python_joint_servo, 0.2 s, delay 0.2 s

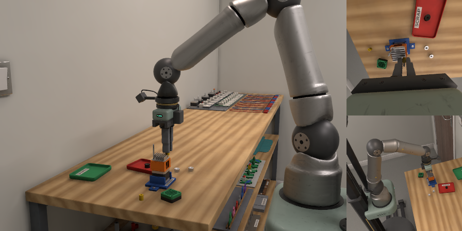R joints 37 14 48 120 -13 52 19, 442 39 108, 0 0 -100, -1 -100 0, 10. Torso joints 432. Camera 59 998 414, 35 -92 -20, -93 -36 0
arm.servo_j([0.643, 0.241, 0.831, 2.086, -0.230, 0.905, 0.324])
arm.gripper.move(0.010)
torso.move(0.432)

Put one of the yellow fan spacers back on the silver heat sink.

arm.servo_j([0.634, 0.254, 0.823, 2.096, -0.244, 0.887, 0.335])
arm.gripper.move(0.028)
